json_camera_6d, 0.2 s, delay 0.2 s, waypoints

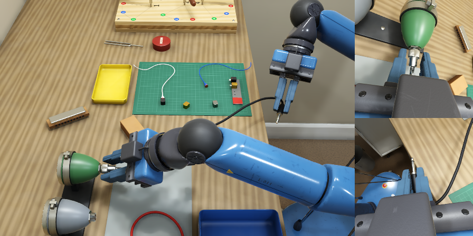R 237 -25 925, -28 96 -6, -93 -25 25, 11. L -132 101 809, -76 28 58, 3 -89 46, 27. Base. Camera 709, 0 -72 -70
{"right": {"position": [0.237, -0.025, 0.925], "rotation": [-0.228, -0.128, -0.965, -0.934, -0.253, 0.254], "gripper": 0.011}, "left": {"position": [-0.132, 0.101, 0.809], "rotation": [-0.648, -0.365, -0.668, 0.026, -0.887, 0.460], "gripper": 0.027}, "base": [0.000, 0.000, 0.000]}

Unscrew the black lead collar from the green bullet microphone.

{"right": {"position": [0.237, -0.026, 0.925], "rotation": [-0.240, -0.135, -0.961, -0.928, -0.259, 0.269], "gripper": 0.000}, "left": {"position": [-0.132, 0.102, 0.809], "rotation": [-0.632, -0.751, -0.190, 0.019, -0.260, 0.965], "gripper": 0.027}, "base": [0.000, 0.000, -0.001]}
